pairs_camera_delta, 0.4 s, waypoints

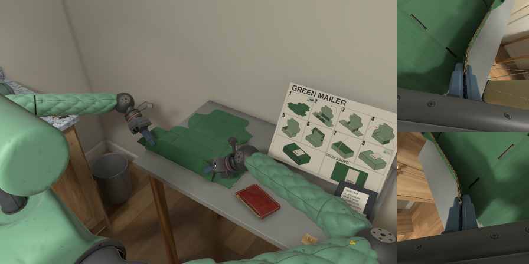R 38 144 1360, -61 28 74, 78 5 62, 2. L -189 45 1509, 59 80 -6, -30 16 -94, 2. Base. Camera 1007, -7 -78 -63

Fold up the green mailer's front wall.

R: position x=-5 y=+6 z=-7 rotation rx=+23.5 ry=-3.5 rz=-19.5 grip=-2 | L: position x=-8 y=+5 z=-5 rotation rx=+19.3 ry=+21.9 rz=-9.3 grip=-2 | base forward=+0 left=+0 turn_left=+0.0
